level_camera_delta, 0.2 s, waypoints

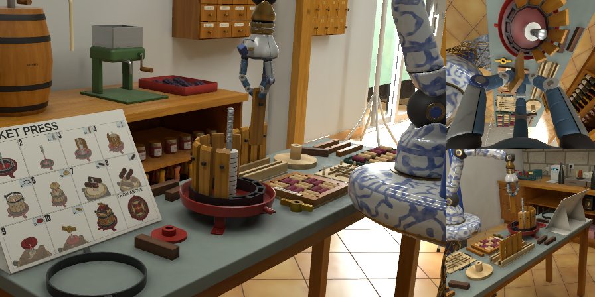R 98 253 1536, -1 100 1, -47 -1 88, 6, tips 0 -20 145, 6 4 144, -6 4 145. Base. Camera 572, 1 25 97, 100 -4 0

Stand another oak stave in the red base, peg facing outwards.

R481501440500508499494t500510496i489493493m510494493
